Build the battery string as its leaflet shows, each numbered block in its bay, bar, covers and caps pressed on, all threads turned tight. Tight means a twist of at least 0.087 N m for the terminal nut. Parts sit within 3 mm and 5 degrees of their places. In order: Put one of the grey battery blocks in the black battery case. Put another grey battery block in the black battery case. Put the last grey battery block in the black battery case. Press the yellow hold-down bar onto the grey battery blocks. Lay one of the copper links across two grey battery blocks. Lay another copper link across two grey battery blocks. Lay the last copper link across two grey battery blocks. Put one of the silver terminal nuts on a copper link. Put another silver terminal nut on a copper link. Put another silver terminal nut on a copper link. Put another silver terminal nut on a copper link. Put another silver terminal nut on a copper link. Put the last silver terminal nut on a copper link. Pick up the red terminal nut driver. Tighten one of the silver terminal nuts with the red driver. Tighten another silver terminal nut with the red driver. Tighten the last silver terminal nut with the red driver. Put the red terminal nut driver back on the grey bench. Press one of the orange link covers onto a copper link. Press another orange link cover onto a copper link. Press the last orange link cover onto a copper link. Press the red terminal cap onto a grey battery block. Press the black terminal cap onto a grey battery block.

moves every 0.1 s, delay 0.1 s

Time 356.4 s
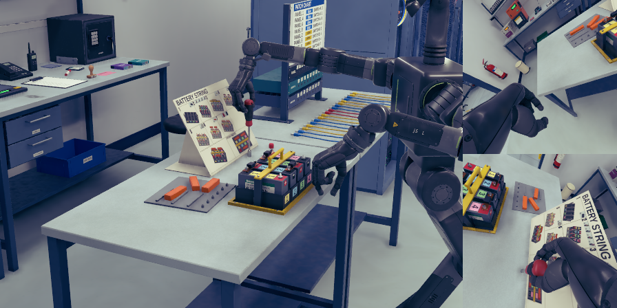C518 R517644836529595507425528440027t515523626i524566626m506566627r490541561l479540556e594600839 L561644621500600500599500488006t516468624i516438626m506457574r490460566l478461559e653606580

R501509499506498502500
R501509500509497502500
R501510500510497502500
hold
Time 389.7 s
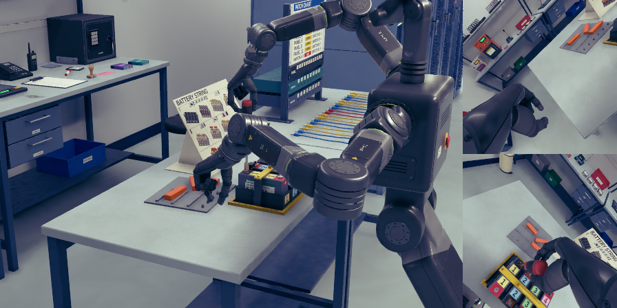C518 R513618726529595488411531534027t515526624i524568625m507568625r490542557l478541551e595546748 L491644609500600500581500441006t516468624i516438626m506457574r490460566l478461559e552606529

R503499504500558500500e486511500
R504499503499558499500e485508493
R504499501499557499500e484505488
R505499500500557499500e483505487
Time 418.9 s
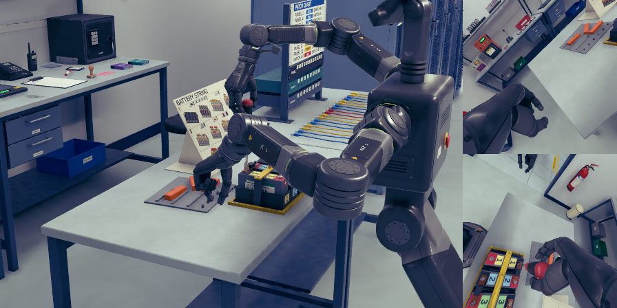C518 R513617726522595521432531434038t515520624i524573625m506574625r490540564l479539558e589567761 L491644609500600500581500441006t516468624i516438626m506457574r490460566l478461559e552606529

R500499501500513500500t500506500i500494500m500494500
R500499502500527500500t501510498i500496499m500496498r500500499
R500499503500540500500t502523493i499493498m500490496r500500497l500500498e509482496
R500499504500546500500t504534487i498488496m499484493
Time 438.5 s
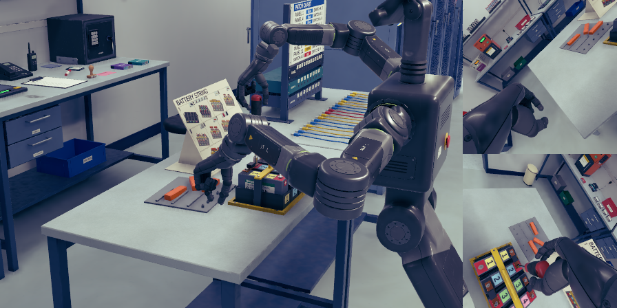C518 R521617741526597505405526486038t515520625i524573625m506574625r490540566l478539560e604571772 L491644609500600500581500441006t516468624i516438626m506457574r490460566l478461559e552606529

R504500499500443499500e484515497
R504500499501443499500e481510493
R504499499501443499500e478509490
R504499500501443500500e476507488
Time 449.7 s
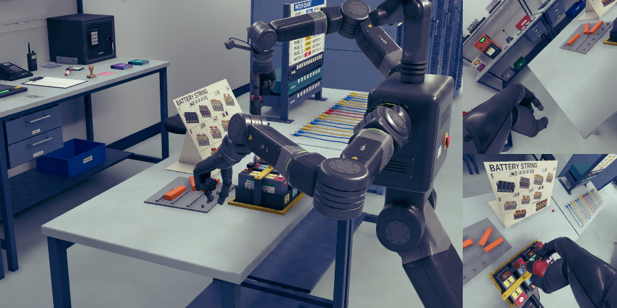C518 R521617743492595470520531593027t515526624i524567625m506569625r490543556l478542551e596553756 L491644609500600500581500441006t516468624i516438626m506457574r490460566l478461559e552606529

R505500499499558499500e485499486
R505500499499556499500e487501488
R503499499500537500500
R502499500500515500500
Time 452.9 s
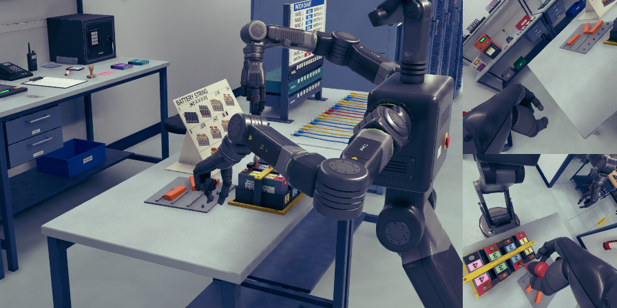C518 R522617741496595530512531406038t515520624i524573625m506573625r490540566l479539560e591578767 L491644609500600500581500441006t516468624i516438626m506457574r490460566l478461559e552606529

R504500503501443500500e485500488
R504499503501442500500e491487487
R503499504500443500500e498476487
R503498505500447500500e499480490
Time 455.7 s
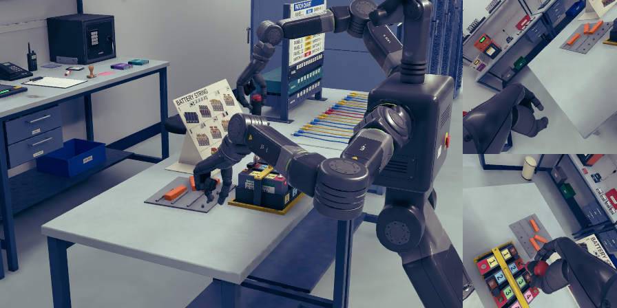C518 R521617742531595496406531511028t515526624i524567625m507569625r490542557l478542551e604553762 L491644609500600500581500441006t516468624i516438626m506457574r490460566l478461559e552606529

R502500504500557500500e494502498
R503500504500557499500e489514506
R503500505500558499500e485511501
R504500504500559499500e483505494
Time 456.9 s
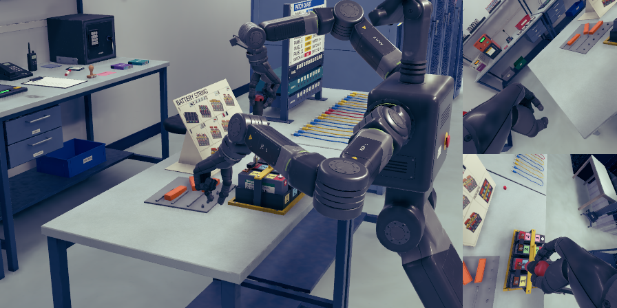C518 R522617742474595484581531550028t514526624i524567625m507569625r490542556l478542551e590553751 L491644609500600500581500441006t516468624i516438626m506457574r490460566l478461559e552606529

R501499501500503500500
hold
hold
R501500501499494501500t502511498i500496499m499495499e502497499
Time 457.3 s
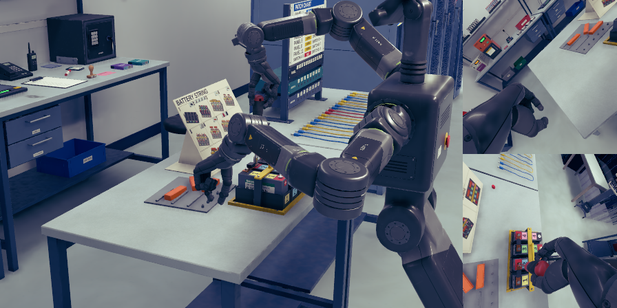C518 R522617742473595486584530545028t515526624i524567625m507569625r490542556l478542551e589554751 L491644609500600500581500441006t516468624i516438626m506457574r490460566l478461559e552606529

R501500501499486501500t501504499i500498499m500498499
R500499502500469500500t499500500i500501500m500501500
R498499502500452500500t499499500i500501500
R497500502500444501500t499498500i500502500m500502500e513501513
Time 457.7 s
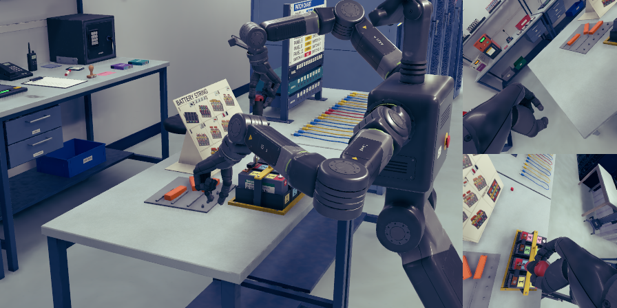C518 R522617742479595477565531569030t515524625i524568625m506570625r490542556l478542551e591553752 L491644609500600500581500441006t516468624i516438626m506457574r490460566l478461559e552606529

R498500502500441501500t500498500i500502500m500503500
R498499501500442500500t500497500i500503500m500504500
R497499499500442500500e514508517
R497499498500442501500i500502500m500501500r500499502l500499501
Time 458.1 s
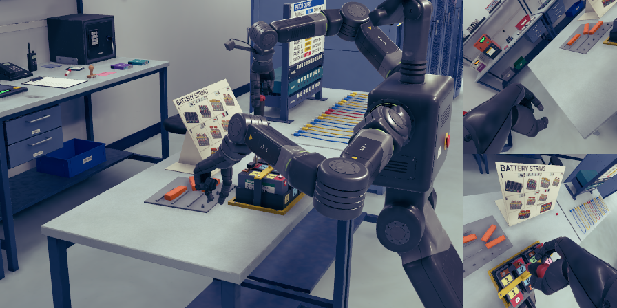C518 R521617742503595469492532595036t515522625i524571625m506574625r490542556l478542551e596555758 L491644609500600500581500441006t516468624i516438626m506457574r490460566l478461559e552606529

R498499498500442501500m500499500r500500503l501498503e514512517
R499500498500442500500i500501500r500499503l500499502
R500499498500442500500r500499507l501498503
R500499497500442501500l501498503e506518514
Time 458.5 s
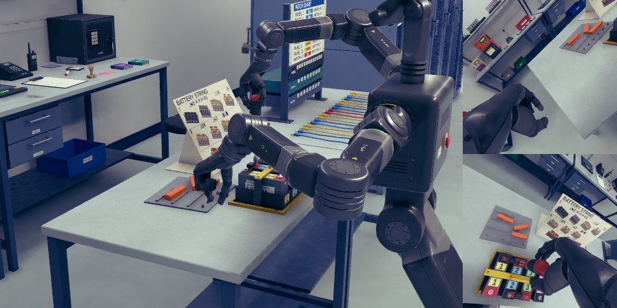C518 R521617742526595481424532556038t515521625i524573625m506574625r490541559l478540554e601560765 L491644609500600500581500441006t516468624i516438626m506457574r490460566l478461559e552606529

R501500498500442501500l501498503
R501499497500442501500r500500502l500500502
R502499498500443501500r500500502l500500502e493517505
R503499498500442500500
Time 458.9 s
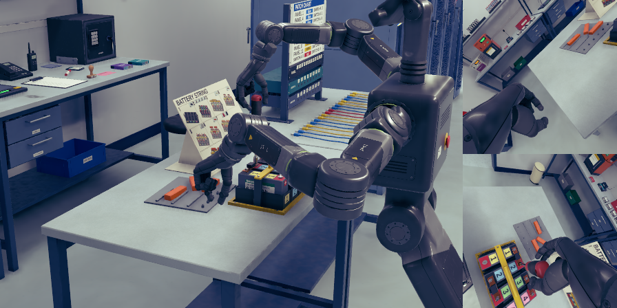C518 R521617741530595506407531480038t515521625i524573625m506573625r490540565l478539557e602569770 L491644609500600500581500441006t516468624i516438626m506457574r490460566l478461559e552606529

R504500498500443500500l501500502
R505500499500442500500e484515497
R505500500500441501500e483510494
R505499500500441500500e482508491
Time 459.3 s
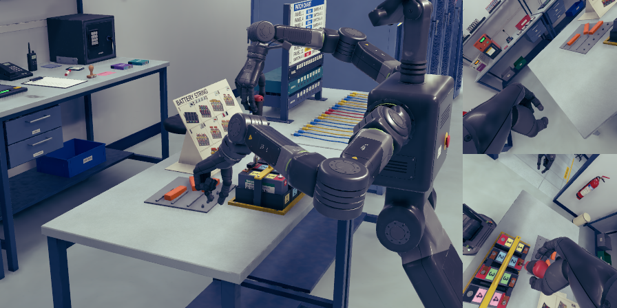C518 R522617741516595527452531418038t515520625i524573625m506573625r490540566l479539559e597575770 L491644609500600500581500441006t516468624i516438626m506457574r490460566l478461559e552606529

R505500500500441500500e480508489
R505499501500442500500e481506488
R505499503500441500500e483504488
R504499504501442500500e487497488
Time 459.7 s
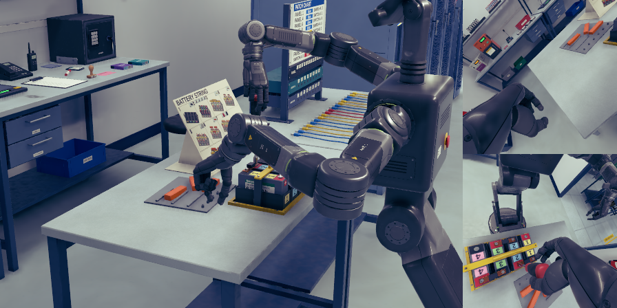C518 R522617741490595529530531410038t515520625i524573625m506573625r490540566l479539559e589578766 L491644609500600500581500441006t516468624i516438626m506457574r490460566l478461559e552606529

R503499504501442500500e492482486
R503499504500442500500e496475486
R503499504500446500500e498485491
R503499503500464500500e498495496
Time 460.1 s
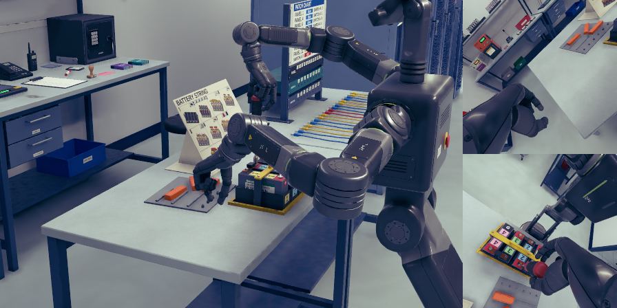C518 R522617742471595512587531462038t515520625i524573625m506573625r490540566l479539559e585573761 L491644609500600500581500441006t516468624i516438626m506457574r490460566l478461559e552606529

hold
hold
hold
hold
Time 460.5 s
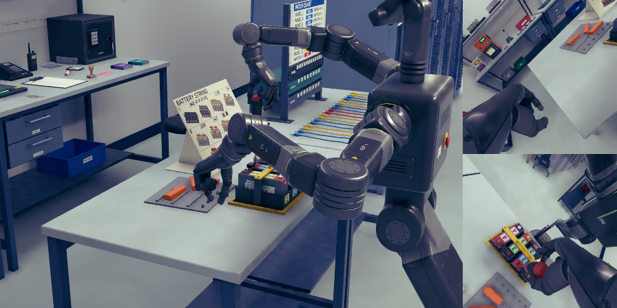C518 R523617742470595506593531481038t515520625i524573625m506573625r490540566l479539559e585572760 L491644609500600500581500441006t516468624i516438626m506457574r490460566l478461559e552606529

R501499500500506500500t500504500i500497500m500498500
R501499499500514500500t500509500i500492500m500492500
R501499498500531500500t500511500i500489500m500488500
R501499498500548500500t500505499i499498500m500498500r500500499e506498504
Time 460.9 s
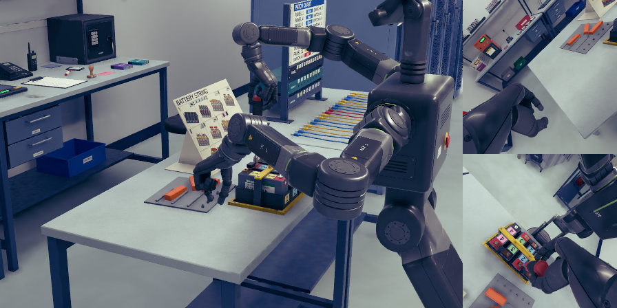C518 R522617742471595510590531468029t515525625i524568626m506569625r490540566l479539559e585572760 L491644609500600500581500441006t516468624i516438626m506457574r490460566l478461559e552606529

R500499498500557500500t501509498i499499499m500499499r500500497l500501498
R499499498500558501500t502515495i499498498m500498497l501500497e513495508
R498500498499558501500i499494498m500495498r500500497l501500497
R498499499499559501500t502512497r500500497l501500497e518492510
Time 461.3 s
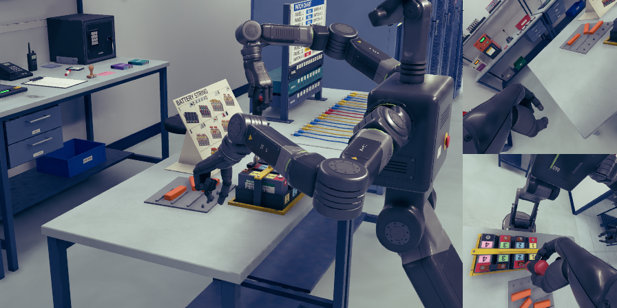C518 R522617741487595529539531414027t515528624i524569625m506569625r490540564l479539557e588571762 L491644609500600500581500441006t516468624i516438626m506457574r490460566l478461559e552606529

R498499500500559500500t502511497r500500497
R497499501500558500500r500500497l500500498e520487507
R497499502500557501500r500500497l500500498
R498499502500558501500e520481502
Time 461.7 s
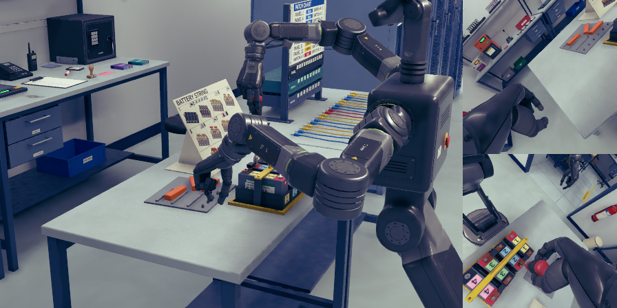C518 R521617741513595528461531413026t515528624i524569625m507569625r490540560l479539554e595568766 L491644609500600500581500441006t516468624i516438626m506457574r490460566l478461559e552606529

R499499503500558500500r500501497l500501498
R499499504500558500500e514476493
R499499504500558500500e511473488
R500499504500558500500e507471482
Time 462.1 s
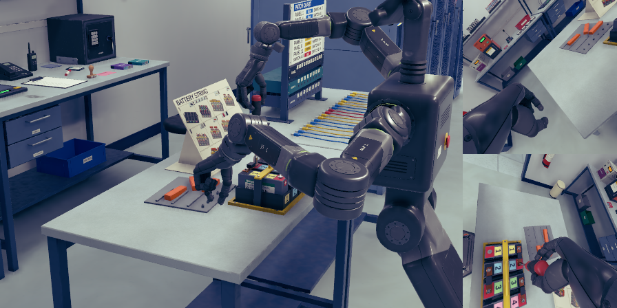C518 R521617741530595509409531471026t515527624i524569625m507569625r490541557l479540552e602559765 L491644609500600500581500441006t516468624i516438626m506457574r490460566l478461559e552606529

R501499504500557500500r500501499l500501499e503472479
R502499504500556500500e498485487
R502499504500557499500e493502498
R502500504500557499500t501511497m499494498r499501499l500501500e488515505
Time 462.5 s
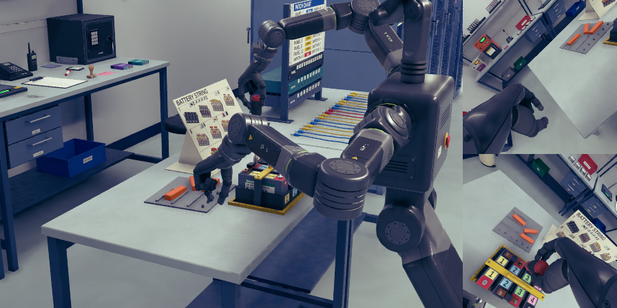C518 R521617741526595484417531547027t515527624i524569625m507569625r490542556l478541551e604549759 L491644609500600500581500441006t516468624i516438626m506457574r490460566l478461559e552606529

R503499505500559500500e486509498
R504499503500559500500e484503492
R505499501500558499500e483499488
R505499500499558499500e482497485
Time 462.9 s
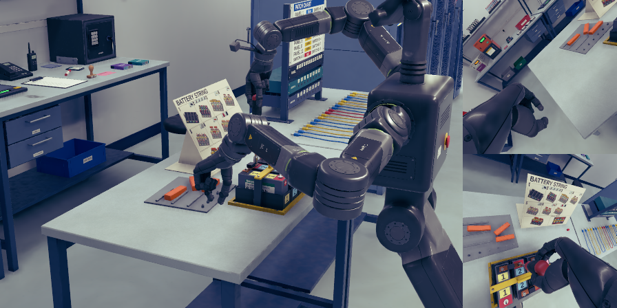C518 R521617743506595470480531593026t515527624i524568625m506569625r489543556l478542551e600553758 L491644609500600500581500441006t516468624i516438626m506457574r490460566l478461559e552606529

R505499500499558499500e483496483
R505499500499558500500e484497483
R505500500499558500500e486498485
R505499500500556500500
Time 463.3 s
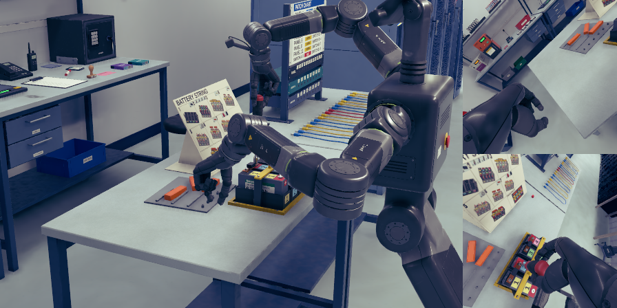C518 R522617742481595475556531577026t515527624i524568625m506569625r489543556l478542551e593551752 L491644609500600500581500441006t516468624i516438626m506457574r490460566l478461559e552606529

R503499499500537499500
R502499500499515500500
hold
hold
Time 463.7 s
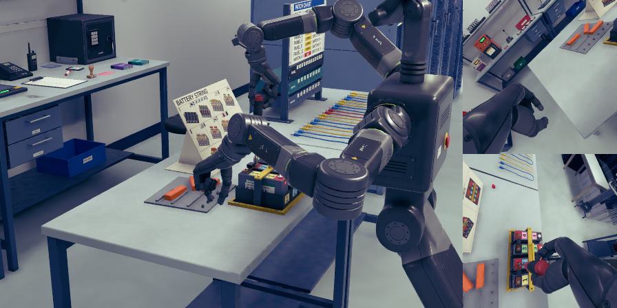C518 R522617742473595485584531545026t515527624i524568625m506569625r489543556l478542551e589551749 L491644609500600500581500441006t516468624i516438626m506457574r490460566l478461559e552606529

R501499501500494500500t501509498i499495499m500496499
R500499501500486500500t500503500i500498500m500498500
R499499502500468500500t500499500i500501500m500501500
R498499503500452501500t500499500i500501500m500501500e511499510
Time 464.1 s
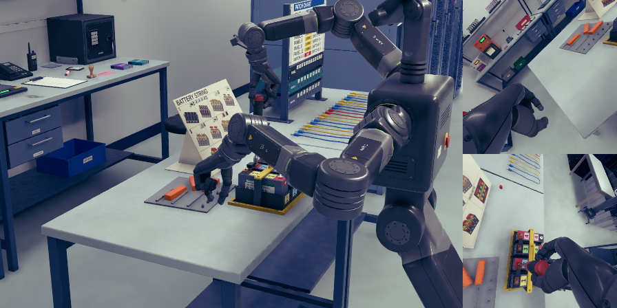C518 R522617742475595481576531557028t515526624i524569625m506569625r489543556l478542551e590552749 L491644609500600500581500441006t516468624i516438626m506457574r490460566l478461559e552606529

R498500502500444501500t500499500i500502500m500502500
R498499502500442500500t500498500i500503500m500503500e515502515
R498499501500441500500t500497500m500503500
R497499500500442501500i500501500e516507518
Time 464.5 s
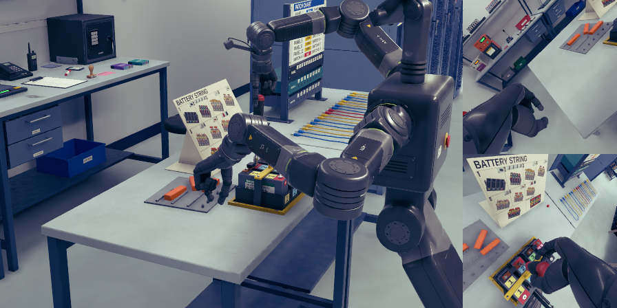C518 R521617743497595469512531594033t515524624i524572625m506572625r489543556l478542551e595552755 L491644609500600500581500441006t516468624i516438626m506457574r490460566l478461559e552606529

R497500499500442501500
R498499498500442500500t500498500r500498502l500499501
R499499497500443500500m500499500e511515517
R500499497500442501500r500498503l500500502
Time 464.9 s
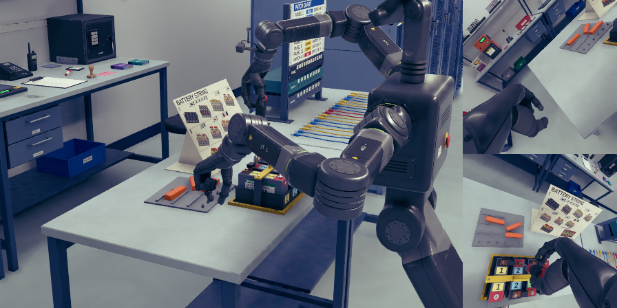C518 R521617742521595476437532571036t515522624i524572625m506573625r490541557l478541551e601557763 L491644609500600500581500441006t516468624i516438626m506457574r490460566l478461559e552606529

R500500497500442501500i500501500l500500503
R501500498500443501500m500501500r500500502e501519512
R502500498500442500500r500500502
R502499498500441501500m501501500l501498503
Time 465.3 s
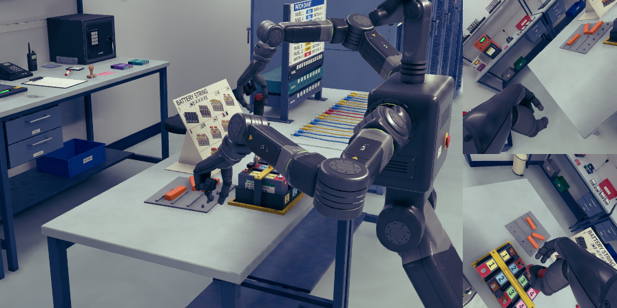C518 R521617741531595500405531501037t515521624i524573625m506573625r490540560l477541554e603565769 L491644609500600500581500441006t516468624i516438626m506457574r490460566l478461559e552606529

R503500498500442500500r500500502e490519503
R504499498500442500500l501500502
R504499498500442500500r500500502l501500502
R505500499500442501500r500500502e482510494
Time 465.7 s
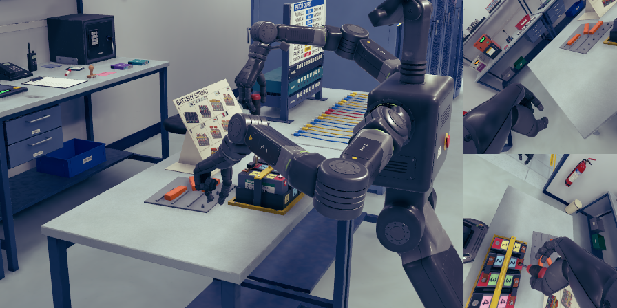C518 R521617741521595523437531429037t515521624i524573625m507573625r490540562l478540557e599573770 L491644609500600500581500441006t516468624i516438626m506457574r490460566l478461559e552606529

R505500501500442500500t500499500e482507491
R505499501500441500500r500500502l500500501e480507489
R505499502500441500500r500500502l500500501e482507489
R505499502500442500500e484504489
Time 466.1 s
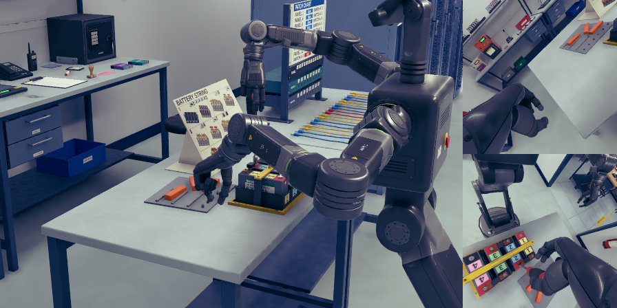C518 R522617741496595530511531405038t515520624i524573625m507573625r490540564l478539559e591577767 L491644609500600500581500441006t516468624i516438626m506457574r490460566l478461559e552606529

R504499503500443500500r500500501e487501489
R504500504501442500500e491487487
R503500505501442500500e496474485
R503498504500446500500e498480489
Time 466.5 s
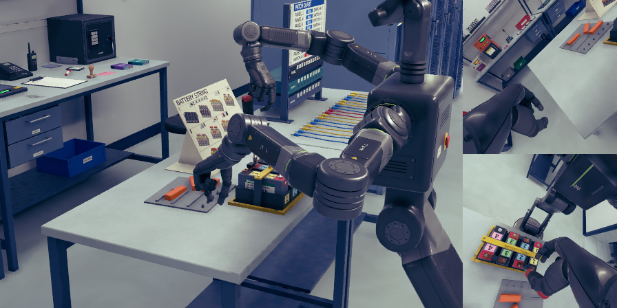C518 R522617742474595518578531446038t515520624i524573625m507573625r490540566l478539559e586576763 L491644609500600500581500441006t516468624i516438626m506457574r490460566l478461559e552606529

R502498502500466500500e499493495
hold
R501500502500498500500
hold
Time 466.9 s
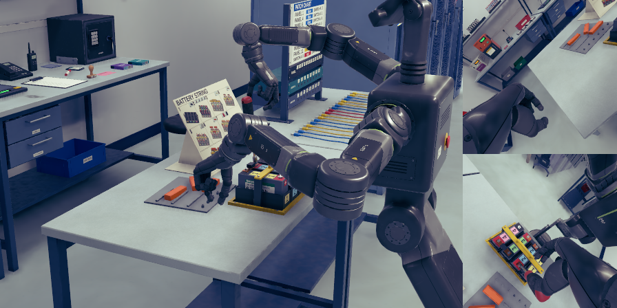C518 R522617742470595506593531481038t515520624i524573625m507573625r490540566l478539559e585571760 L491644609500600500581500441006t516468624i516438626m506457574r490460566l478461559e552606529

hold
R501499500500506500500t500503500i500498500m500498500
R501499499500514500500t500508500i500492500m500492500
R501499498500531500500t500512500i500489500m500489500e502500502
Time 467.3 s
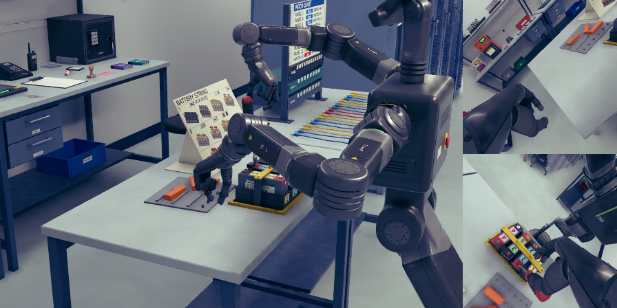C518 R522617742470595507592531476035t515522624i524572625m507572625r490540566l478539559e585571760 L491644609500600500581500441006t516468624i516438626m506457574r490460566l478461559e552606529

R501499498500548500500t500504500i500499500m500499500
R500499498500557500500i500499500m500499500e509496506
R499500498500558500500t500503500i500497500m500497500
R499499498500558500500t500504499i499496499m500496499e515494509
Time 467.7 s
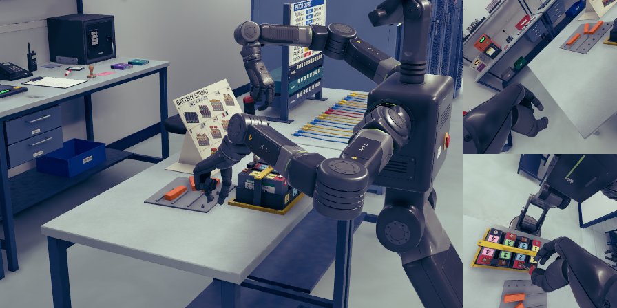C518 R522617741482595525556531423023t515528624i524566625m507566625r490540566l478539559e587571761 L491644609500600500581500441006t516468624i516438626m506457574r490460566l478461559e552606529

R498499499499558501500t500501500i500498500m500499500
R497498500499559501500t500501500i500499500m499500500e520489509
R498499501500557500500t500506499i500497500m500497500r500500499l501500499
R498498501500558500500t500499500i500501500m500500501r500500501l501500500e520484504
